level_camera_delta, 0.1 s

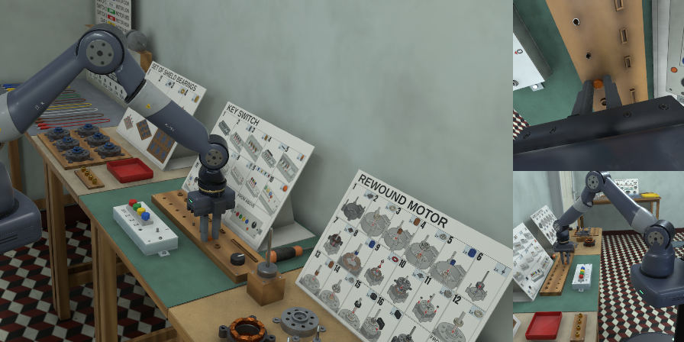R -63 711 1269, 0 100 0, 84 0 55, 20. Base. Camera 747, 3 38 92, 100 -8 0

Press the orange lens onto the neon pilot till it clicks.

R500500500500500500480 B500500500
